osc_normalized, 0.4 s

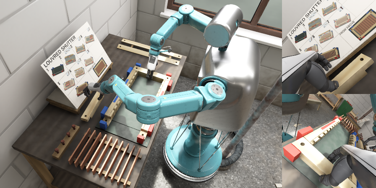R 439 -58 37, 0 -16 -99, 1 99 -16, 47, tips 15 16 124, 21 77 126, 4 78 125. L 663 287 80, 20 2 -98, -98 -6 -20, 45, tips 15 -17 124, 21 -77 125, 4 -77 126. Base. Camera 192 948 1040, 19 -62 -76, -93 -36 7

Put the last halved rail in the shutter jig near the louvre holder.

[0.003, -0.084, 0.240, 0.011, -0.010, -0.119, -0.04, 0.000, 0.000, 0.000, 0.000, 0.000, 0.000, 0.000, -0.006, 0.000, 0.000, 0.000, 0.000, 0.000, 0.000, 0.000, 0.05, 0.000, 0.000, 0.000, 0.000, 0.000, 0.000, 0.000, 0.000, 0.000, 0.000, 0.000, 0.000]
